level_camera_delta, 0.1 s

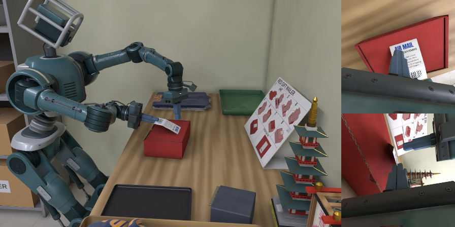R -70 500 1261, 96 18 -20, 17 -98 -3, 0. L 27 483 1261, 7 99 -9, -66 -2 -75, 0. Base. Camera 617, 0 35 94, 100 1 0

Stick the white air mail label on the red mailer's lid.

R501514500500499500500 L497508480500500499500 B500500500
